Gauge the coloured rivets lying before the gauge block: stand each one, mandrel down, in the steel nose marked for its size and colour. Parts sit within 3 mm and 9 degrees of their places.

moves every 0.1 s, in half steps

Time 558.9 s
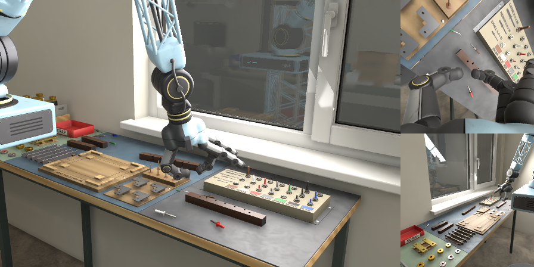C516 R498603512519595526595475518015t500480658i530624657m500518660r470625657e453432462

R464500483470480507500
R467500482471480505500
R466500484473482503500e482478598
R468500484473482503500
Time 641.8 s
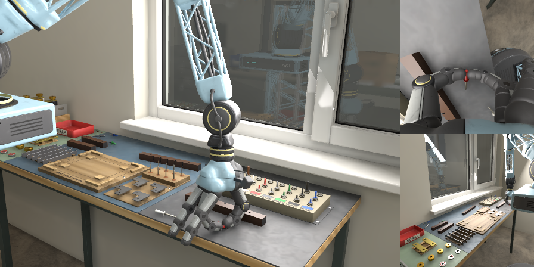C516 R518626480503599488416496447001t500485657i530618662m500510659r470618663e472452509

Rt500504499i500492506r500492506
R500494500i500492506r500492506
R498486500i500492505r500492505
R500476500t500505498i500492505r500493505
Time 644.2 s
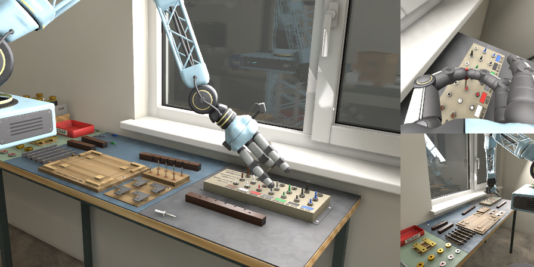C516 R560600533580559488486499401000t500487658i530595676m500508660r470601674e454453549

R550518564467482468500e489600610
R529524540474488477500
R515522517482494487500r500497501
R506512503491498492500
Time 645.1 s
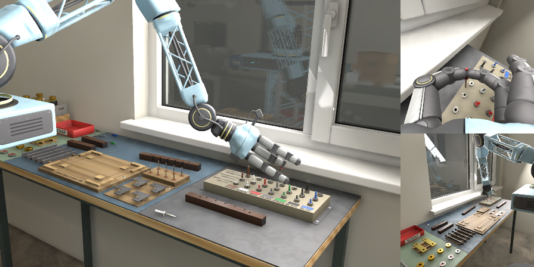C516 R566604540588545486492484402000t500487658i530595676m500508660r470595676e452471567

R473514501500502502500
R480514500
R494512501500500502500
R502510498
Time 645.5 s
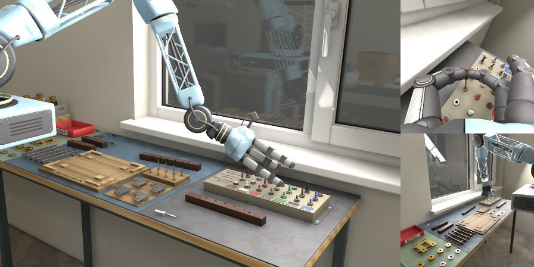C516 R562606540588545485491484402000t500487658i530595676m500508660r470595676e452472568

R502508498
R500506498
R502508498
R500506498
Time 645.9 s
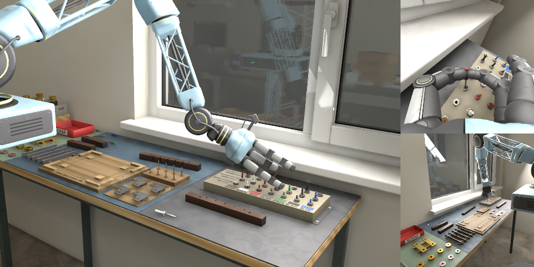C516 R562608540588546485492484402000t500487658i530595676m500508660r470595676e453473568

R494506499
R488502498
R482500497
R480498496
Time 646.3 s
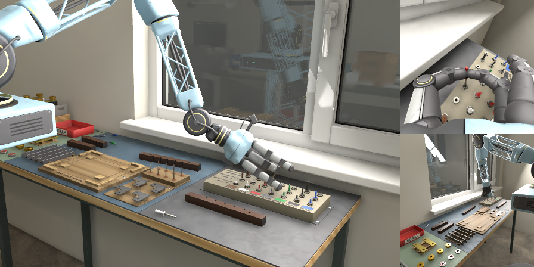C516 R561608540588546485492484402000t500487658i530595676m500508660r470595676e452472568

R478498496
R486498498
hold
hold
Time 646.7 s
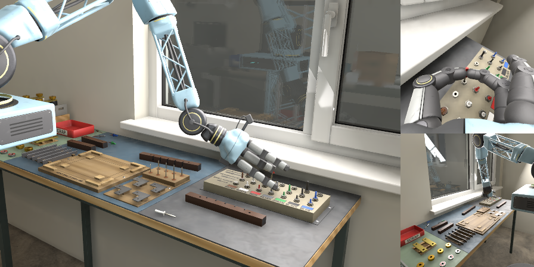C516 R558608540588546485492484402000t500486658i530595676m500508660r470595676e451471568

Rm500494497
hold
R494498497
R489500496
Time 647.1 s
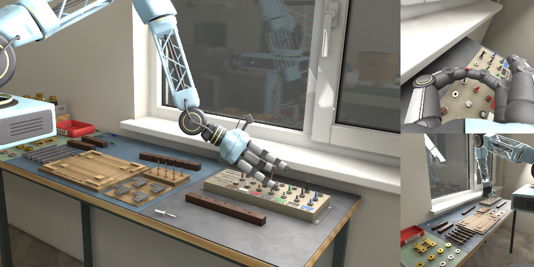C516 R558608539588546485492484402000t500486658i530595676m500508660r470595677e451471568

R486504498
R492514499
R498522500
R500522498
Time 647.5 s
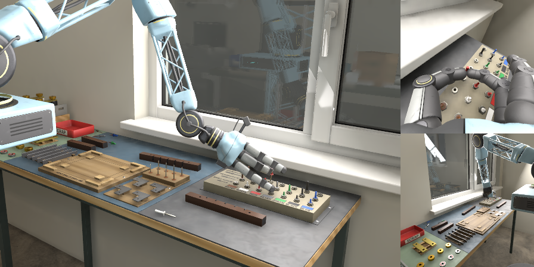C516 R556610539588546485492484402000t500487658i530595676m500509661r470595677e452473569

R500516500m500494497
Rt500504498m500495498
R500504498m500496498
R500502498t500503498i500504498r500504498
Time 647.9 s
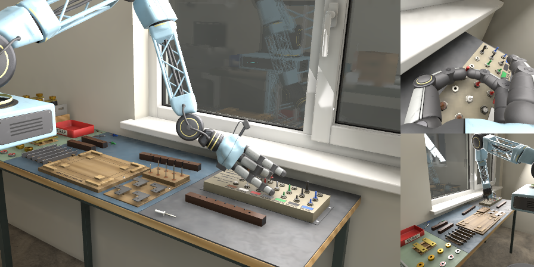C516 R556612539588546485492484402000t500487657i530595676m500509661r470595677e453475569

Rt500504498
Rt500503498i500502499r500502499
Rt500501499i500499501m500499499r500499501
R502502498t500499500i500497501m500501500r500497501
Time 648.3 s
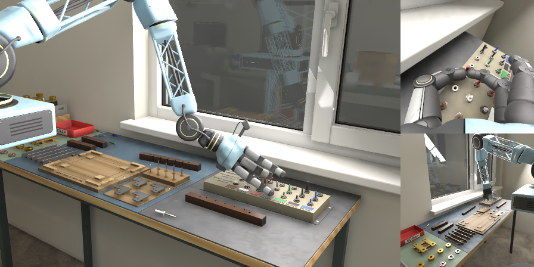C516 R556612539588546485492484402000t500487657i530598675m500509661r470598675e453475569

hold
Rt500499500m500502500
Rt500498500
R500498500t500496500m500504500
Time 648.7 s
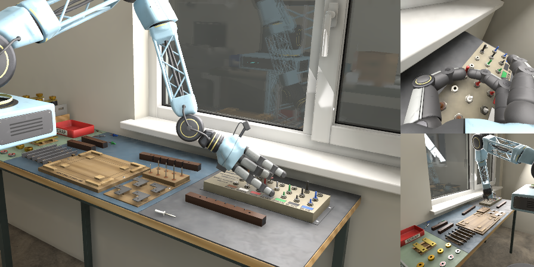C516 R556613539588546485492484402002t500485657i530595676m500511660r470595676e453475569

R498490502t500493500i500510495m500508500r500510495
R495480505t500495501i500519490r500516491e487484504
R495468507t500498501i500518490m500504500r500517490e479474504
R495464507i500515490r500515490
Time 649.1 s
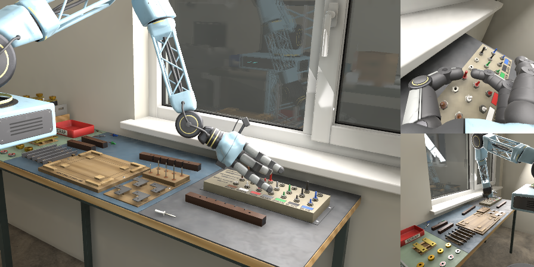C516 R556609540588546485492484402014t500480658i530611668m500518660r470609669e451472569

R495474503i500512491r500512492
Ri500509492r500510493
R500500500i500505495r500507494
Ri500503497
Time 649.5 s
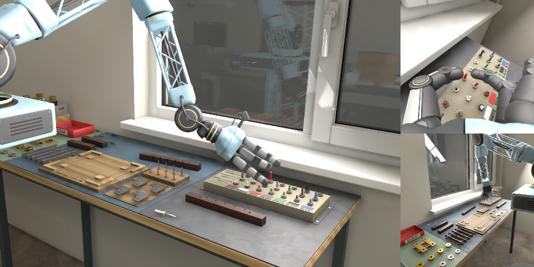C516 R555606540588546485492484402014t500480658i530622659m500518661r470623658e449469569

Rr500502498
R489496494500500502500r500503497
R470490485499502504500r500503497
R453486477492498511500r500505496
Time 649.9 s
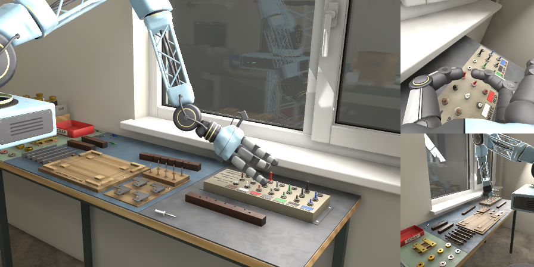C516 R553605539587547485492483402014t500480658i530625657m500518661r470620661e448467568

R448488474480488523500r500503497
R444496470468476533500r500505496
R441498467463468536500r500504496
R439500465461464538500
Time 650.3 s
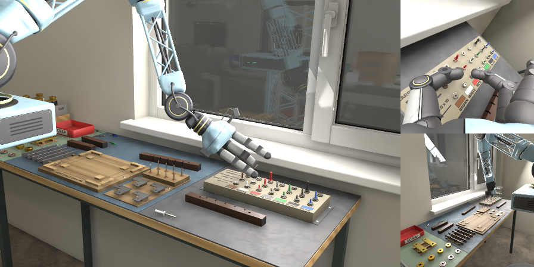C516 R543604534580558486506468406014t500480658i530625657m500518661r470621660e443458565

R441502467461460538500
R441504467463456538500r500503497
R443504467465454534500
R443504467468452533500
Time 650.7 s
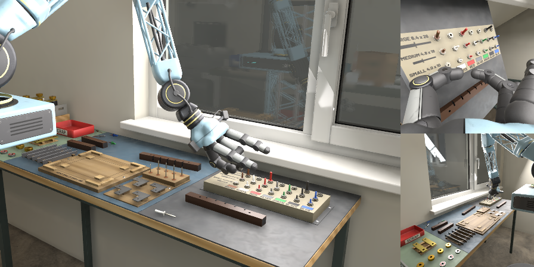C516 R530605527568573489542450424014t500480658i530625657m500518661r470621660e441448558

R444504470470450531500
R446504470472448532500r500503497
R446506470474446530500
R446506472477444528500e516466432
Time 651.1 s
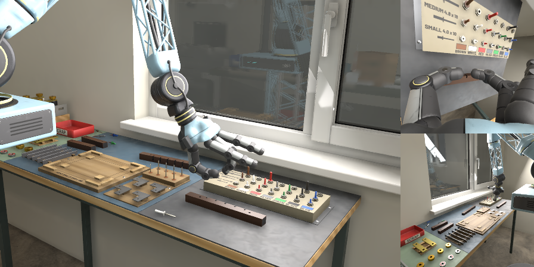C516 R517606520552585495578450462014t500480658i530625657m500518661r470620661e442441547

R446506470479442527500r500503497e517468428
R446508470481440525500
R448508470484440523500r500503497
R448508472486440522500r500503497
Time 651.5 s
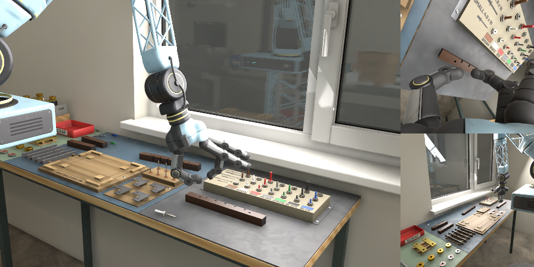C516 R506608514538592500592462505014t500480658i530625657m500518661r470619662e446435534

R450508473490440521500r500503497
R452510475493442519500r500503497
R458508476495448517500
R463508481497452516500
